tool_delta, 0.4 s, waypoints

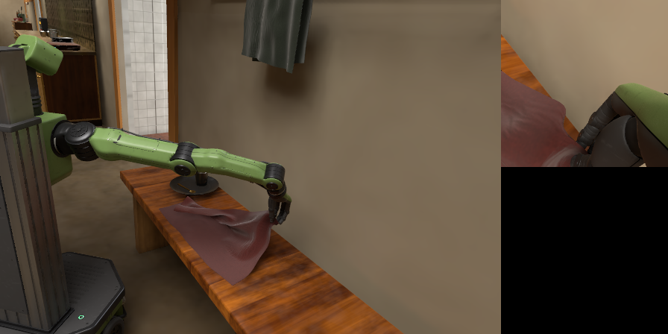R 130 642 1115, -10 99 -5, 54 9 84, 0, tips 17 39 124, 21 54 126, 3 53 125, -13 48 122. Camera 796, 3 37 93, 100 -7 0

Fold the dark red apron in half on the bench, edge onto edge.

R507451498505520509501t499507498i500493498m500497498r500501500
